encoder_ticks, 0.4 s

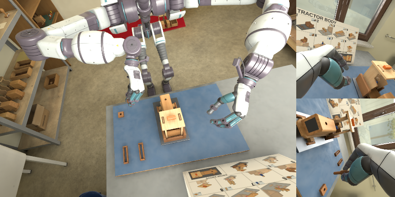R joints 148 46 -107 132 45 -95 56, 691 -179 154, 28 -59 -76, 94 32 10, 0, tips 21 43 153, 24 72 155, 9 55 80. L joints 140 59 -108 99 109 -24 48, 855 172 150, 0 -77 -64, -100 -1 0, 23, tips 21 -36 153, 30 -80 155, 6 -80 155. Torso joints 271. Base. Camera 1094 -40 771, -54 -6 -84, 15 97 -17
3732,2567,835,3553,2563,969,2683,0,21,43,153,24,72,155,9,55,80,3638,2715,820,3174,3293,1776,2594,23,21,-36,153,30,-80,155,6,-80,155,271,0,0,2048

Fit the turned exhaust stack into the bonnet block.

3738,2539,866,3554,2563,1100,2588,0,23,57,148,27,59,150,9,56,78,3637,2715,820,3174,3293,1777,2594,23,21,-36,153,30,-79,155,6,-80,154,271,0,0,2048
